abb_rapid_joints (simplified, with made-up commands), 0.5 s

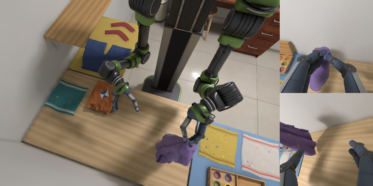R joints 21 -3 129 76 -93 83, 522 -188 325, 69 37 -63, 13 -91 -39, 118, tips 0 -69 145, 12 67 147, -12 67 147. L joints -1 18 136 43 -88 97, 612 123 487, 87 -8 -49, -2 -99 13, 0, tips 0 6 146, 12 -7 147, -12 -5 147. Torso joints 642. Base. Camera 727 -52 1081, -39 -11 -91, -30 95 1
T_ROB_R: MoveAbsJ [21.0,-3.1,129.1,75.9,-93.0,82.5], v10, fine, tool0;
T_ROB_R: g_MoveTo 118.3;
T_ROB_R: Set_thumb [0.0,-68.7,145.5];
T_ROB_R: Set_index [11.5,66.6,146.9];
T_ROB_R: Set_middle [-11.5,66.8,146.7];
T_ROB_L: MoveAbsJ [-1.4,18.0,135.6,43.3,-88.3,97.0], v10, fine, tool0;
T_ROB_L: g_MoveTo 0.0;
T_ROB_L: Set_thumb [0.0,5.9,145.8];
T_ROB_L: Set_index [11.5,-6.8,147.1];
T_ROB_L: Set_middle [-11.5,-5.3,147.2];
Set_torso [642.1];
Set_base [0.0,0.0,0.0];

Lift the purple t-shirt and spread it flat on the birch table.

T_ROB_R: MoveAbsJ [22.7,-1.2,122.4,87.7,-96.8,63.3], v100, fine, tool0;
T_ROB_R: g_MoveTo 118.6;
T_ROB_R: Set_thumb [0.0,-68.4,145.5];
T_ROB_R: Set_index [11.5,67.0,146.8];
T_ROB_R: Set_middle [-11.5,67.1,146.6];
T_ROB_L: MoveAbsJ [-4.0,17.4,137.7,41.1,-88.0,98.7], v40, fine, tool0;
T_ROB_L: Set_thumb [0.0,-17.8,131.9];
T_ROB_L: Set_index [11.5,12.1,137.4];
T_ROB_L: Set_middle [-11.5,13.5,136.8];
